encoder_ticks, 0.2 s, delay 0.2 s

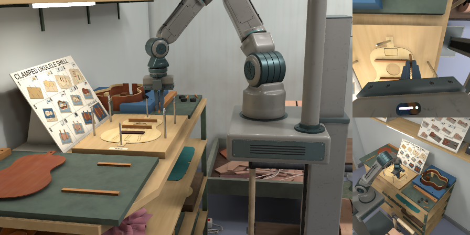R joints 58 35 63 128 -47 45 -58, 441 -43 961, 0 0 -100, -99 -10 0, 5. Torso joints 565. Base. Camera 81 1357 1346, 20 -94 -28, -98 -20 -4
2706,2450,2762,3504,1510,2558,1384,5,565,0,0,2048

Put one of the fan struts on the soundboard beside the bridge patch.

2534,2470,2762,3466,1517,2588,1495,0,564,0,0,2048
